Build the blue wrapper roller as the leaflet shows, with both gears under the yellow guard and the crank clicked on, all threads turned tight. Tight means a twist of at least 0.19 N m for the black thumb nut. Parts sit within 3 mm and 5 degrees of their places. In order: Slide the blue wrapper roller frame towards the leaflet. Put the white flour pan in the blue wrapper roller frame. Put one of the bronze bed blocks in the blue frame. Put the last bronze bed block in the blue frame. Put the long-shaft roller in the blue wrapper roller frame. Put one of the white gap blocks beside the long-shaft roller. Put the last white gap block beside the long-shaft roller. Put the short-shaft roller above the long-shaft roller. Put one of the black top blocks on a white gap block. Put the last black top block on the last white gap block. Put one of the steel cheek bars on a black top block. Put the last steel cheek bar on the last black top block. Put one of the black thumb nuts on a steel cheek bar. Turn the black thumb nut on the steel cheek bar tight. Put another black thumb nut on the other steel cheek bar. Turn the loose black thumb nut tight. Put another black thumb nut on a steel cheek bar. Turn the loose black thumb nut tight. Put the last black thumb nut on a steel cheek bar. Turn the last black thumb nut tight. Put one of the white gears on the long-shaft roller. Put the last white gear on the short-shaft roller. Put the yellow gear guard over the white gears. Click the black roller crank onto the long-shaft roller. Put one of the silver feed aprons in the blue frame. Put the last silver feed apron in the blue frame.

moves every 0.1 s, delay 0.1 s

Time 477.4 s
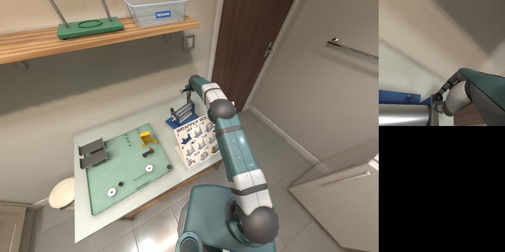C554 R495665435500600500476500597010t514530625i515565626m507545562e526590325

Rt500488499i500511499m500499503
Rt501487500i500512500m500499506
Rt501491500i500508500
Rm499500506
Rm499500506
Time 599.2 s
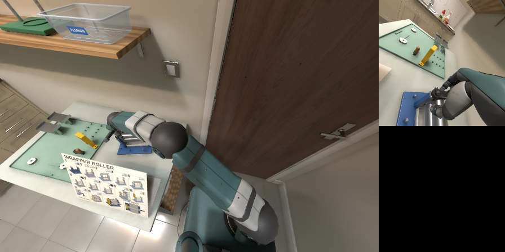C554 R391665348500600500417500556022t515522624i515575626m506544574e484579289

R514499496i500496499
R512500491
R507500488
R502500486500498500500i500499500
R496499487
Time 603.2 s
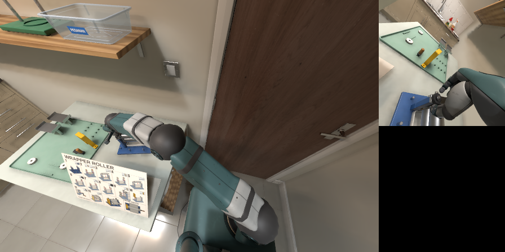C554 R387666348502599510410497543021t515522624i515572625m506544574e482581289

R500500497512485497500
R500500497512486497500
R501501498512486497500
R500501498512486497500
R500501497512486497500
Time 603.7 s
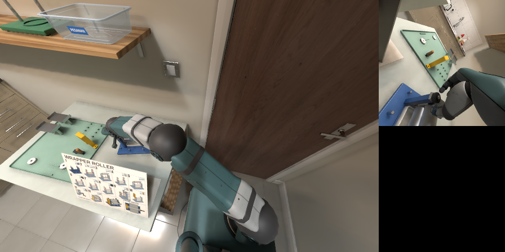C554 R387666347501595532402495518021t515522624i515572625m506544574e483578287

R501501497513487497500
R501501498513487497500
R501501498511489497500
R501501498509491498500
R500500499505495499500
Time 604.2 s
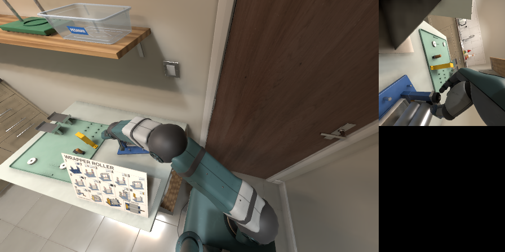C554 R387666347496586552400499495021t515522624i515572625m506544574e483576285

hold
hold
R501500500500500500500
hold
hold
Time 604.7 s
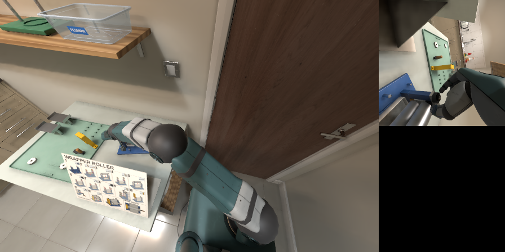C554 R387666347495584554400500492021t515522624i515572625m506544574e484576285

hold
Rt500510500i500490500
Rt501510498i501490498m500500499
Rt500503500i500496500m501500500
R500500500t500502501
Rt501508498i501489497m500500499
Rt503526490i505472489m500500497
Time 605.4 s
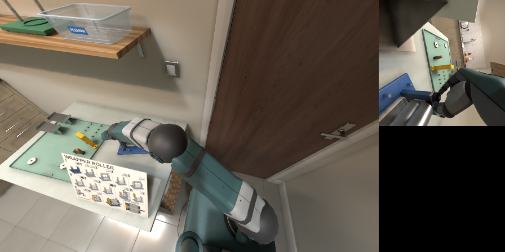C554 R387666347495584554400500492012t515528624i515566625m507544574e484576285

Rt505539480i508459478
Rt505539480i506460478m500500497
R502502500497502499500t508533483i501462477m500500497
R503504501492507499500t509528485i505469481m500500497
R504504502484514500500t509518491i505474486m500500497
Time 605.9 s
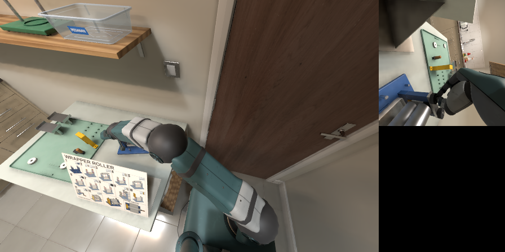C554 R386665347495584553400499493000t510544619i517556623m506544570e484576285

R504503504475524501500t508511495i503480491m500500497
R504503505470533504500t507504498i502487494m500500497
R505504505468540508500t507497502i501494498m500500497
R505504504472539510500t506493503i500497499m500500497
R505505502480531510500t506490504i500499500m500500497
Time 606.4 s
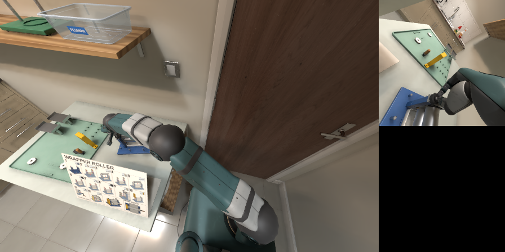C554 R387665348504599513408498538000t510545619i516557624m507544566e482581288

R504505500488519507500t506488504i500501500m500501498
R503505499494509503500t505488504i500502500m500501500
Rt504493502i500499499m500500502
Ri500499500
Rm500499503
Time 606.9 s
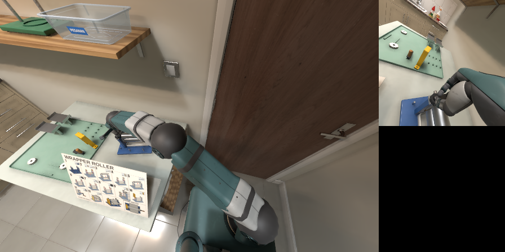C554 R387665348494600493424500565000t513539621i516559624m507545564e483581290

R500500500500500500500t502497502i500498500m500499504
Rt502497502
Rt501499501m500500503
Ri500497499
Rt501501500
R500500500
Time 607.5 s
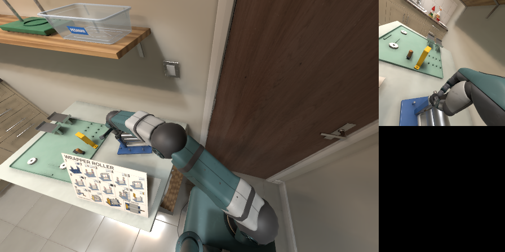C554 R387664348494600494424500565000t514536623i516558624m507544569e483581290

hold
Ri500497500m500500501
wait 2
R500503499i500499499
R501506498t500499500i500501499m500500499
R501506497500499499500t500497500i500504499
Rt500495500i500505500
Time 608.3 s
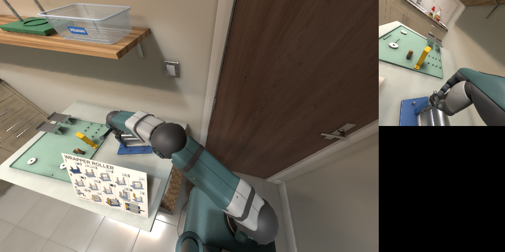C554 R387665348494600494424499565000t515536623i516558624m507544570e483581290

R500505499500499499500t500489501i499509501m500500502
R500504499501498499500i499512502
R499504498503493497500i499514502
R498504498507487494500t500497501i499514502m499500502
R498500497516475491500t501498501i500503501m499500502
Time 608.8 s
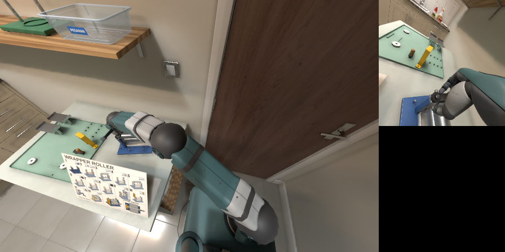C554 R388666348496600496421500562016t514525623i515570625m507544571e483581290

R499500495524465489500i500497500m500500503
R500501494529461490500m500500502
R501502494531464493500
R502501495526472497500
R502500496519482499500i500499500
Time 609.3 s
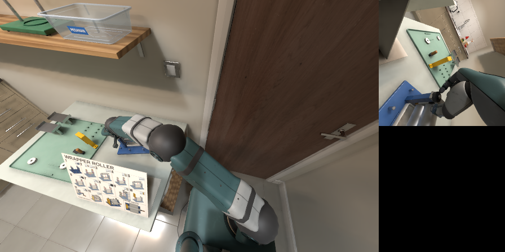C554 R388666347503592538400499509019t515523624i515571625m506544574e483578286

R501501499510491500500
R500500500
hold
R500499500500500500500
R500500500
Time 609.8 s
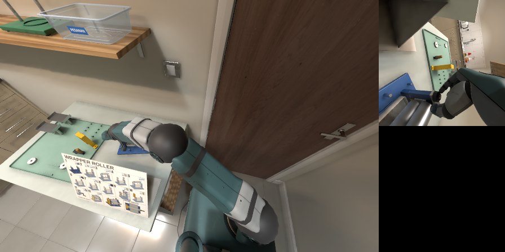C554 R388666347495584554400500492019t515523624i515571625m506544574e484575285

Rt500505500i500495500
hold
Rt500505500i500495500
Rt500505500i500499500
Rt500504500
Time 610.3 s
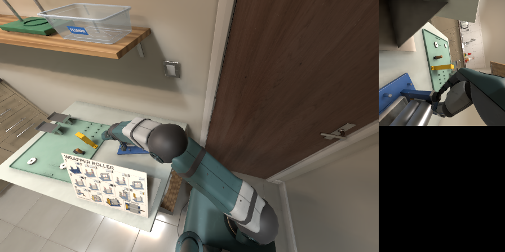C554 R387666347495584554400500492012t515528624i515568626m506544574e484575285

Rt500508498i501490498m500500499
Rt502520493i504477492m500500497
Rt502521492i504475491
R501500500499501500500t502521492i503475491m500500497
R501499499495504500500t503524490i503473489m500500497
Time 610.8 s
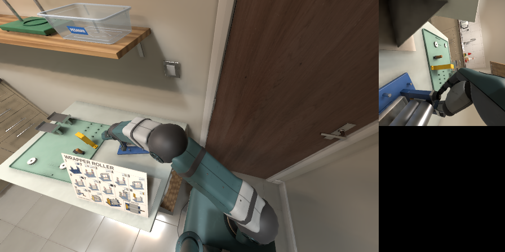C554 R387666347495584554400500492007t515533624i516565625m506544572e484575285

R500499500490509500500t504527488i506469487m500500497
R499498502481518501500t504529486i506467484m500500497
R499498504473528503500t505531485i507465483m500500497
R500498505469536507500t504529486i506466484m500500497
R501499503470540510500t505527487i505468485m500500497
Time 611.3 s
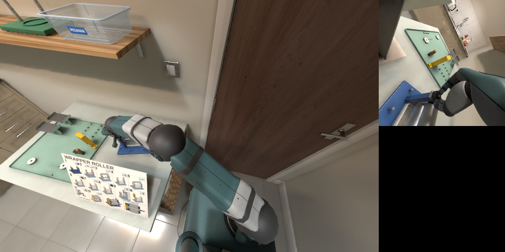C554 R387666348505597526403499523004t513535623i516564625m506544567e483579287

R502499501476535511500t506526488i505470486m500500497
R502499501483526510500t507524489i504471487
R501499499491515506500t509524490i504472487m500501498
Rt509523490i504473488
R499500498t508522491i504475489
